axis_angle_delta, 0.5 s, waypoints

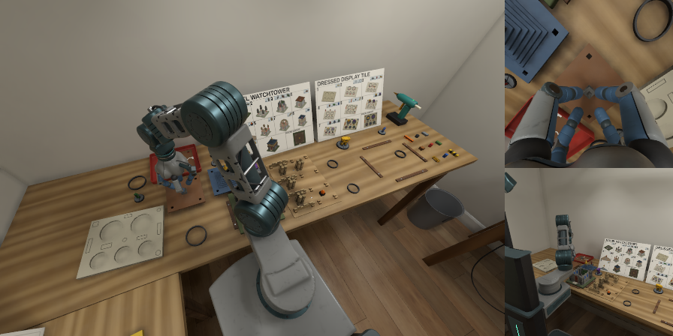R 535 172 83, 0 0 -100, 13 99 0, 36, tips 0 -27 158, 28 0 158, 0 28 157, -28 0 158. Base. Camera 9 128 705, 57 -30 -76, -46 -89 0

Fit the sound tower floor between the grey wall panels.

position: 0.0 0.0 -3.9; rotation: 0.93 -0.36 -0.02 0.4; gripper: 2.0; thumb: 0.0 1.0 0.0; index: -1.0 0.0 0.0; middle: 0.0 -0.8 0.0; ring: 1.0 0.0 0.0
base: 0.0 0.0 0.0
